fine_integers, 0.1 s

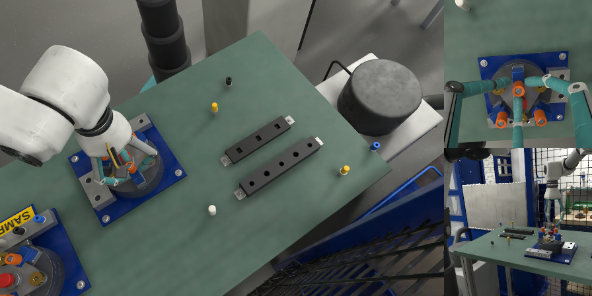R 309 -497 124, 0 1 -100, -86 -51 0, 26, tips 0 -19 199, 16 10 199, -18 11 199. Base. Camera 593 -598 742, -21 35 -91, 86 51 -1
30915,-49724,12411,-27226,15597,71,2620,0,-1859,19907,1645,963,19941,-1798,1056,19867,0,0,0

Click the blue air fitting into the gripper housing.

30900,-49711,12416,-27224,15594,71,3005,0,-2078,19906,1831,1086,19939,-1882,1086,19947,0,2,1
